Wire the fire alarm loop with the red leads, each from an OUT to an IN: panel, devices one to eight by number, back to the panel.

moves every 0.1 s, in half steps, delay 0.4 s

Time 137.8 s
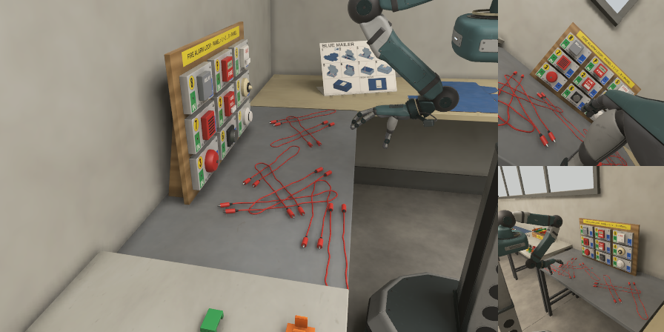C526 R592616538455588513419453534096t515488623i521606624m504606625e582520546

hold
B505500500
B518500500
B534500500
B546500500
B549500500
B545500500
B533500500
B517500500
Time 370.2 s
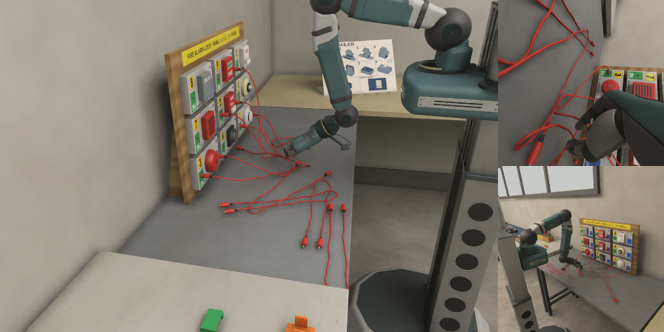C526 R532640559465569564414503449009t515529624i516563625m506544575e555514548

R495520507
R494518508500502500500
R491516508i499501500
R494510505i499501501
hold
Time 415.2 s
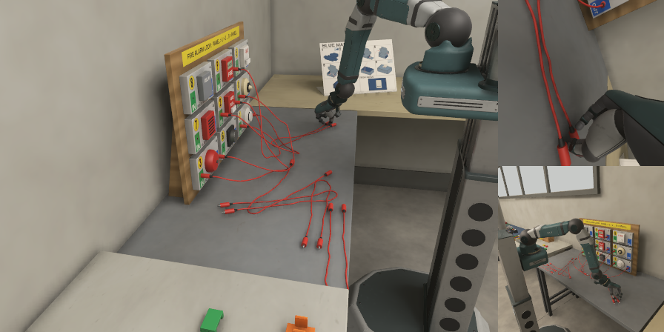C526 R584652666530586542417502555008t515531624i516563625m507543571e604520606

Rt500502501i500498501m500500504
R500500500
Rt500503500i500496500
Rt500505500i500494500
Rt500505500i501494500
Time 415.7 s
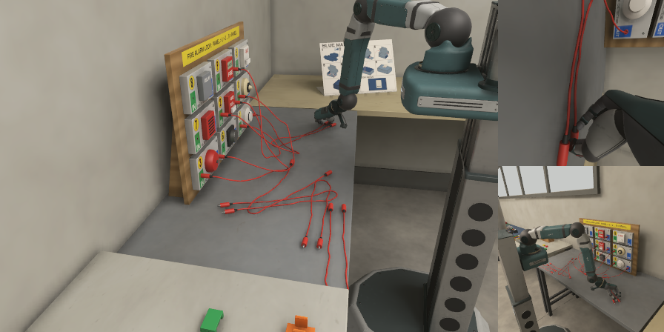C526 R583652666530568567408503538008t515531624i516564625m507543571e602527606

Rt500501499i500498499
Rt501505498i501494497m500500498
Rt501510497i501490496m500500497
Rt502514496i502488496m500500497
R500498500t501510497i501492498m500500497
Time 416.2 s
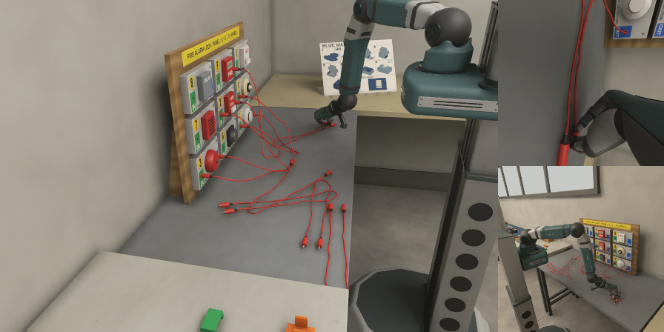C526 R583652666529568568408502538003t515534625i516560626m507543575e602527606

R500486500t501505498i501496499m500500497
R500468500m500500497
R499452499500498497500m500500497
R496440498500496494500m500500497
R486444494501488489500
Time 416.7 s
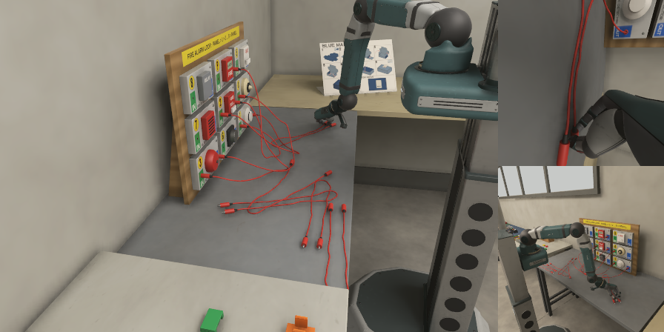C526 R583652666530568567408502538002t515534624i516559625m507544571e602527606

R476454489501480477500m500500497
R468462486503472470500
R464464484503468468500
R463466483503466468500
R463464483503466468500
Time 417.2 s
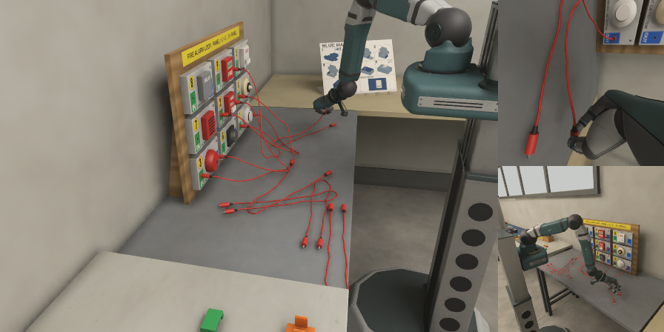C526 R580638665530565570406509532002t515534624i516559625m507544567e602514603

R464466484504466469500
R464466484504466469500
R464468484503466470500
R464468481504466472500
R465470483506464471500m500501500
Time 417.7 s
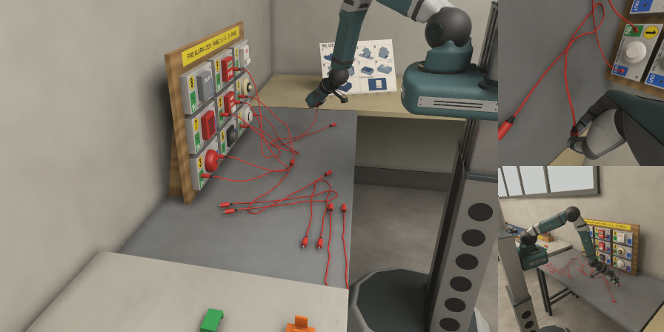C526 R570628661525554580407537503002t515534624i516559625m507544565e597503597

R464472484506462471500
R464472484504464472500
R464472484504464472500
R467476484505462473500t501507498i500494498m500500499
R465476486505462473500t501506498i500495498
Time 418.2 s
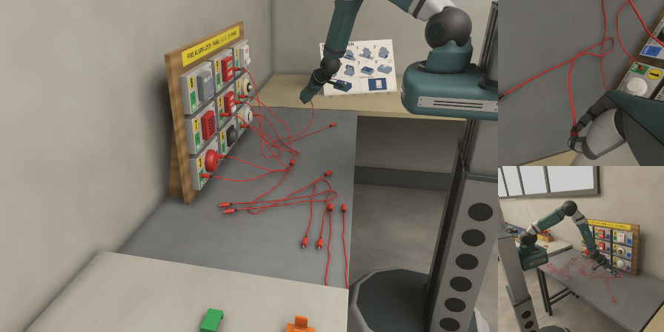C526 R560619657510545589425562477003t515534624i516559625m507544565e594495590

R465478486504462475500t501505499
R464478484504462475500t501506499
R467480484505462476500t501507498i501494498
R465480486504462478500t501509498i501493498
R462480488502464479500t501505499i501496499m500500499
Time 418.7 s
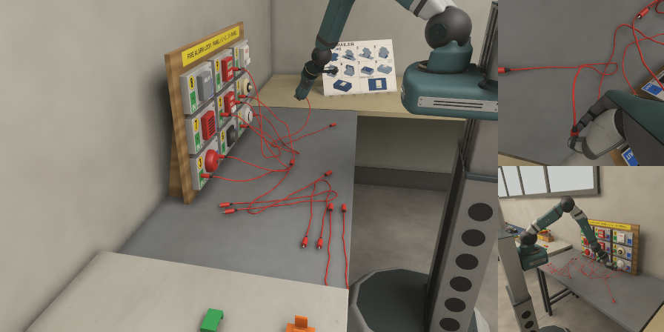C526 R550612653488541590456579458003t515534624i516559625m507545564e592489584

R461482493504466480500t501506499i501495499
R455486498503470486500t501505499i501495499m499500500
R449490501503476489500m500500501
R444492507502482493500
R439494513502486496500
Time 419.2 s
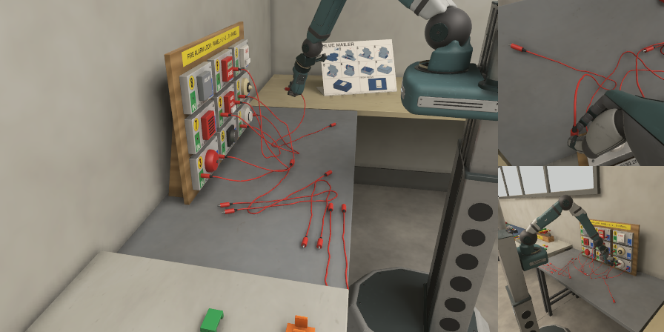C526 R540607649468543585488587452002t516534624i516559625m507545564e590486580

R434498517500490497500
R430500518500492500500
R430500518500494500500
R433500518500494500500
R456500511
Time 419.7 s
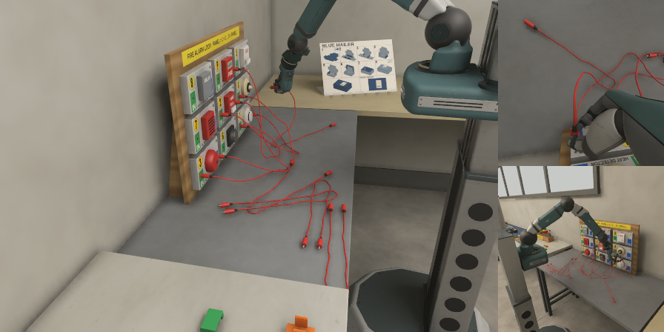C526 R524604651454545577507588453003t516534624i516559625m507545564e585489579

R483500502
hold
hold
R500500500
hold
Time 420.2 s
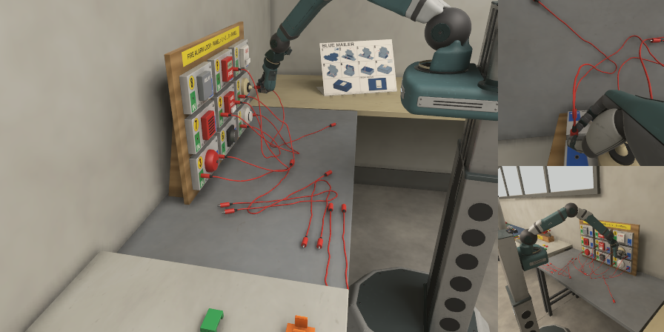C526 R508604655451545574510588453003t516534624i516559625m507545564e578500580

hold
R492500500506496503500
R483502499508494506500
R483502502
R486500502501498501500
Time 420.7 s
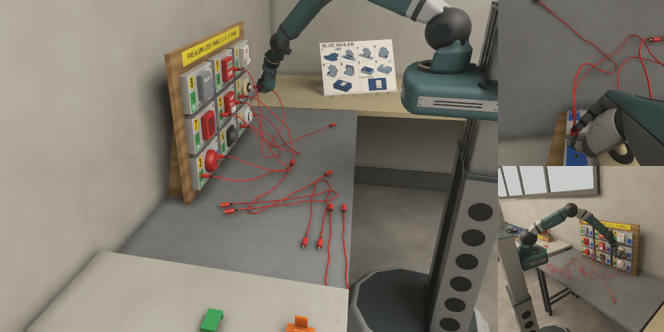C526 R508604655451545575510588454003t516534624i516559625m507545564e578500580

R491498502
R496498501
R496500501
hold
R497500500504498502500
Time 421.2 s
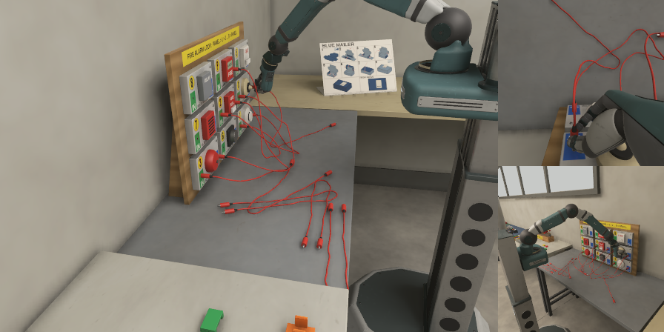C526 R505604655447541575509590457003t516534624i516559625m507545564e577501580

R499500501507496505500
R499502501507498507500
R499504501507502510500
R496500498500508508500
R494498497491512505500
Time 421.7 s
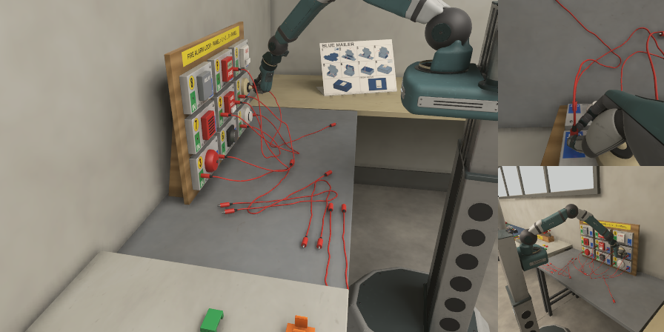C526 R504604656446539575508591459002t516534624i516559625m507545564e577502580

R496498498496508504500t499505498
R499502501501498501500t499506498i501493498
R500502503503496500500t499508497i501491497m500500499
Rt499509497i501490496
Rt499510497i501489496
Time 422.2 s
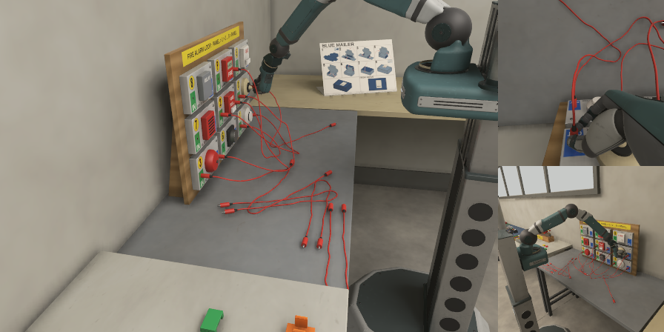C526 R503604655448535578500591459002t517535624i516559625m507545564e577501580

Rt500512496i502488496
hold
R500498500500498497500
R500498500502494496500
R500500503506490495500t499507498i501492498
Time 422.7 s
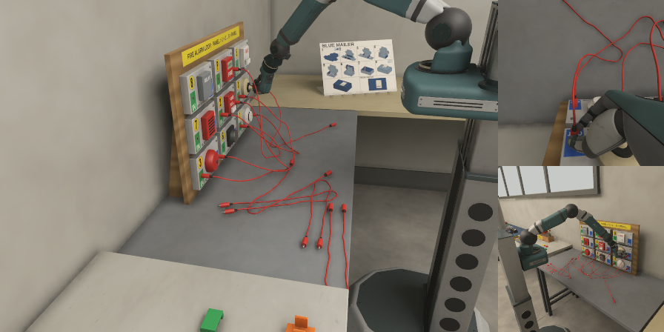C526 R503604656447534578500592461001t516535624i516558625m507545563e577501580

R500502503510488496500t499503499i501496499
R496500501500500500500t499504499i501495498
R492498500488514505500t499506498i501493497
R492498497490522512500t499508498i501492497
R492500497495520518500t499509497i501491497
R494504500509508519500t500510497i502490497
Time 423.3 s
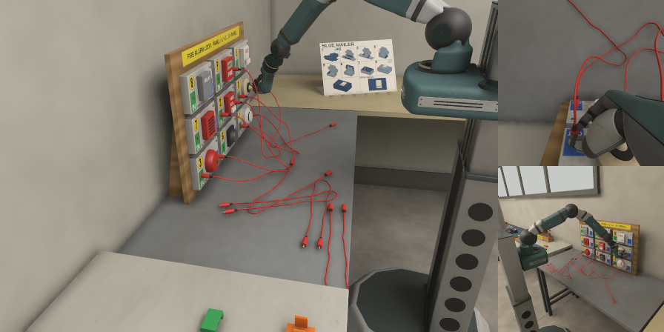C526 R503604656444533576505593463001t516535624i516559625m507545563e577501580

R497506503519494515500t500512496i502488496
R498504504517488504500
R497500503507490493500
R497496503496496490500
R494496503489502491500
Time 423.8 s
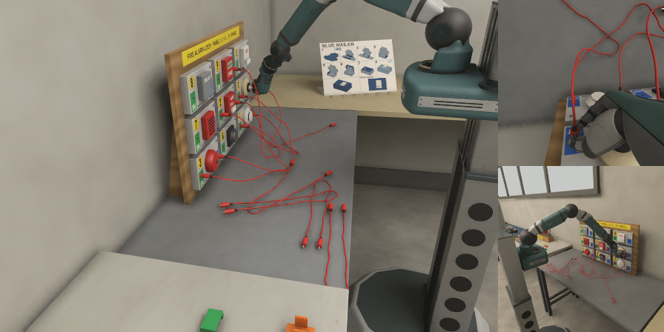C526 R503604655450531581491591460001t516535624i516559625m507545563e577501579

R493498501489508497500
R493498501493510504500
R493500501500504506500
R496502501507496505500
R497502503507496502500
